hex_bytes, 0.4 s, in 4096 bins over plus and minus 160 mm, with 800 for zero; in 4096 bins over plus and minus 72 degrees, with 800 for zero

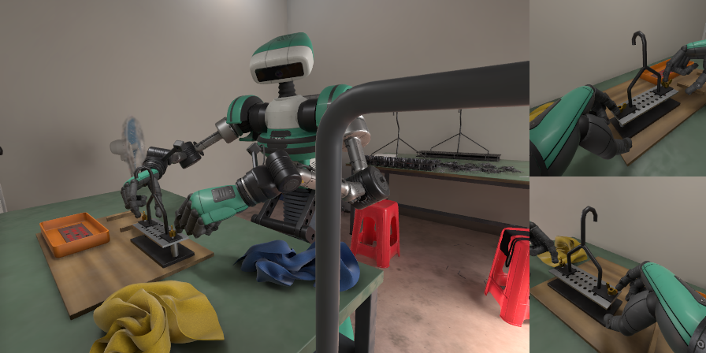R -302 217 645, 32 81 -49, -48 -30 -82, 28, tips 15 17 125, 15 77 126, 7 43 74, -10 40 66, -22 39 59. L -154 216 524, -48 81 34, 83 30 47, 28, tips 15 -17 125, 15 -77 126, 7 -43 74, -9 -40 66, -21 -39 60. Base. Camera 286, -1 21 98, 100 4 0

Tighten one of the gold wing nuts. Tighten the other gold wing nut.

81A7277B6800800800B498008008008008008008008008008008008008008008007947447F8800800800B41800800800800800800800800800800800800800800800800800800
